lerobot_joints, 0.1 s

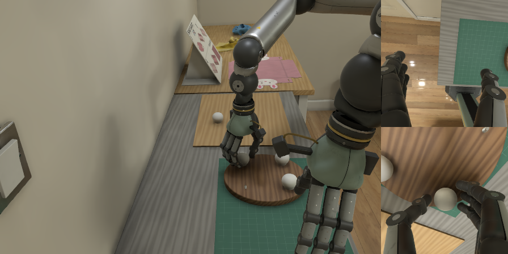R joints 96 19 -115 84 -67 8 120, 575 -108 48, 1 1 -100, 82 58 1, 50, tips 0 -32 145, 23 28 146, 0 36 147, -23 30 146. L joints 141 64 -135 125 -71 6 -125, 485 346 221, 26 -1 -97, 0 -100 1, 126, tips 0 76 145, 23 -74 147, 0 -74 147, -23 -74 147. Torso joints 721. Base. Camera 599 802 617, 12 -88 -45, -99 -10 -7
{"right_j1.pos": 96.2, "right_j2.pos": 19.2, "right_j3.pos": -114.7, "right_j4.pos": 83.7, "right_j5.pos": -67.5, "right_j6.pos": 8.0, "right_j7.pos": 119.8, "right_grip.pos": 40, "right_thumb_x.pos": 0.0, "right_thumb_y.pos": -31.7, "right_thumb_z.pos": 144.8, "right_index_x.pos": 23.0, "right_index_y.pos": 28.1, "right_index_z.pos": 146.1, "right_middle_x.pos": 0.0, "right_middle_y.pos": 36.4, "right_middle_z.pos": 147.3, "right_ring_x.pos": -23.0, "right_ring_y.pos": 30.5, "right_ring_z.pos": 145.9, "left_j1.pos": 141.3, "left_j2.pos": 64.5, "left_j3.pos": -135.5, "left_j4.pos": 124.8, "left_j5.pos": -71.3, "left_j6.pos": 5.6, "left_j7.pos": -124.8, "left_grip.pos": 100, "left_thumb_x.pos": 0.0, "left_thumb_y.pos": 75.7, "left_thumb_z.pos": 144.9, "left_index_x.pos": 23.0, "left_index_y.pos": -74.0, "left_index_z.pos": 146.6, "left_middle_x.pos": 0.0, "left_middle_y.pos": -74.0, "left_middle_z.pos": 146.6, "left_ring_x.pos": -23.0, "left_ring_y.pos": -74.0, "left_ring_z.pos": 146.6, "t1.pos": 721.0, "forward.pos": 0.0, "left.pos": 0.0, "turn_left.pos": 0.0}

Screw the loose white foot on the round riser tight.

{"right_j1.pos": 98.5, "right_j2.pos": 18.3, "right_j3.pos": -118.6, "right_j4.pos": 84.2, "right_j5.pos": -64.3, "right_j6.pos": 10.2, "right_j7.pos": 92.4, "right_grip.pos": 42, "right_thumb_x.pos": 0.0, "right_thumb_y.pos": -34.8, "right_thumb_z.pos": 144.7, "right_index_x.pos": 23.0, "right_index_y.pos": 32.3, "right_index_z.pos": 146.1, "right_middle_x.pos": 0.0, "right_middle_y.pos": 35.3, "right_middle_z.pos": 146.3, "right_ring_x.pos": -23.0, "right_ring_y.pos": 33.5, "right_ring_z.pos": 145.9, "left_j1.pos": 141.4, "left_j2.pos": 64.5, "left_j3.pos": -135.4, "left_j4.pos": 124.9, "left_j5.pos": -71.3, "left_j6.pos": 5.6, "left_j7.pos": -124.8, "left_grip.pos": 100, "left_thumb_x.pos": 0.0, "left_thumb_y.pos": 75.7, "left_thumb_z.pos": 144.9, "left_index_x.pos": 23.0, "left_index_y.pos": -74.0, "left_index_z.pos": 146.6, "left_middle_x.pos": 0.0, "left_middle_y.pos": -74.0, "left_middle_z.pos": 146.6, "left_ring_x.pos": -23.0, "left_ring_y.pos": -74.0, "left_ring_z.pos": 146.6, "t1.pos": 720.9, "forward.pos": -0.1, "left.pos": -0.1, "turn_left.pos": 0.0}
